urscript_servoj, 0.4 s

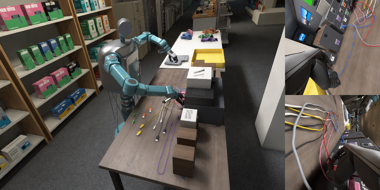R joints 76 42 -93 78 109 -25 -90, 606 -175 41, 58 3 -81, -5 100 0, 1, tips 19 35 107, 19 57 109, 7 45 63. L joints 65 91 -68 131 56 -51 21, 427 369 165, 12 24 -96, -89 45 0, 13, tips 17 -28 106, 17 -67 108, 6 -44 74. Torso joints 302. Base. Camera 744 -1280 830, -34 78 -52, 94 33 -12
servoj([1.3248, 0.7401, -1.6276, 1.3613, 1.9103, -0.4294, -1.5768]) # right
rq_move(253) # right
set_thumb([0.019, 0.035, 0.107]) # right
set_index([0.019, 0.057, 0.109]) # right
set_middle([0.007, 0.045, 0.063]) # right
servoj([1.1343, 1.5798, -1.1831, 2.2928, 0.9759, -0.8919, 0.3581]) # left
rq_move(221) # left
set_thumb([0.017, -0.028, 0.106]) # left
set_index([0.017, -0.067, 0.108]) # left
set_middle([0.006, -0.044, 0.074]) # left
set_torso([0.302])
set_base([0.000, 0.000, 0.0000])

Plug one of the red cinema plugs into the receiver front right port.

servoj([1.3061, 0.7012, -1.5817, 1.2795, 1.9584, -0.4848, -1.6482]) # right
rq_move(255) # right
set_thumb([0.022, 0.064, 0.085]) # right
set_index([0.025, 0.029, 0.085]) # right
servoj([1.1346, 1.5726, -1.1827, 2.2849, 0.9782, -0.8945, 0.3540]) # left
rq_move(222) # left
set_thumb([0.017, -0.027, 0.106]) # left
